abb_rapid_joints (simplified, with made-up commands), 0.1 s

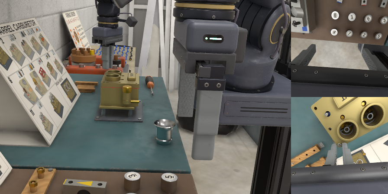R joints -3 39 20 110 -44 49 -100, 418 -92 913, 0 0 -100, 44 90 0, 12. L joints 39 14 -23 93 -5 57 -59, 260 587 988, 0 0 -100, 0 -100 0, 110. Torso joints 542. Base. Camera 331 936 1128, -4 -95 -30, -100 3 5
T_ROB_R: MoveAbsJ [-3.2,39.3,19.5,109.8,-43.8,48.8,-100.5], v10, fine, tool0;
T_ROB_R: g_MoveTo 12.3;
T_ROB_L: MoveAbsJ [39.0,14.1,-23.4,92.6,-4.8,56.9,-58.9], v10, fine, tool0;
T_ROB_L: g_MoveTo 110.0;
Set_torso [541.8];
Set_base [0.0,0.0,0.0];

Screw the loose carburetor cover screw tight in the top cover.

T_ROB_R: MoveAbsJ [1.0,40.4,24.9,109.8,-47.5,50.9,-123.0], v300, fine, tool0;
Set_base [0.0,0.2,0.0];
